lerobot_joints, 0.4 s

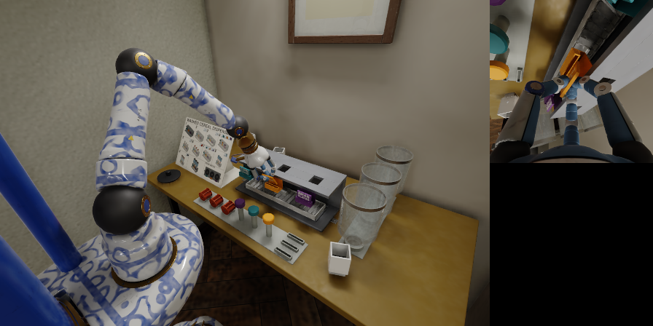R joints -39 40 -48 116 50 19 -34, 565 -43 181, 37 -20 -91, 92 -9 39, 2, tips 0 -12 147, 6 4 146, -6 4 146. Torso joints 580. Base. Camera -80 -476 716, 65 55 -52, 60 -79 -8
{"j1.pos": -39.3, "j2.pos": 39.8, "j3.pos": -47.8, "j4.pos": 115.6, "j5.pos": 50.4, "j6.pos": 19.5, "j7.pos": -33.6, "grip.pos": 2, "thumb_x.pos": 0.0, "thumb_y.pos": -12.4, "thumb_z.pos": 147.2, "index_x.pos": 6.5, "index_y.pos": 4.2, "index_z.pos": 146.3, "middle_x.pos": -6.2, "middle_y.pos": 4.2, "middle_z.pos": 146.2, "t1.pos": 580.3, "forward.pos": 0.0, "left.pos": 0.0, "turn_left.pos": 0.0}

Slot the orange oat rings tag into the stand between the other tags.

{"j1.pos": -38.9, "j2.pos": 40.8, "j3.pos": -47.3, "j4.pos": 115.0, "j5.pos": 50.7, "j6.pos": 19.0, "j7.pos": -33.5, "grip.pos": 0, "thumb_x.pos": 0.0, "thumb_y.pos": 2.6, "thumb_z.pos": 139.2, "index_x.pos": -1.5, "index_y.pos": -5.8, "index_z.pos": 139.3, "middle_x.pos": 1.1, "middle_y.pos": -6.6, "middle_z.pos": 139.5, "t1.pos": 580.3, "forward.pos": -0.1, "left.pos": 0.0, "turn_left.pos": 0.0}
